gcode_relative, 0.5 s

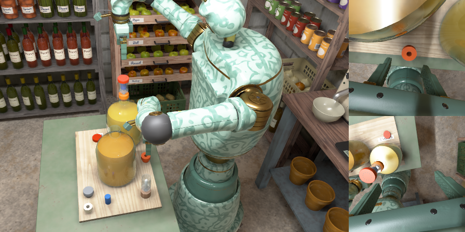R 402 -253 414, 0 0 -100, 0 -100 0, 110. L 342 12 106, -1 1 -100, -17 -99 0, 62. Base. Camera 557 887 1068, -26 -71 -66, -96 27 8

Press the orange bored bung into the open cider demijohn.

T2 G91 G1 X2.1 Y-5.4 Z-18.4 A0.3 B-0.2 C-0.1 S62.1
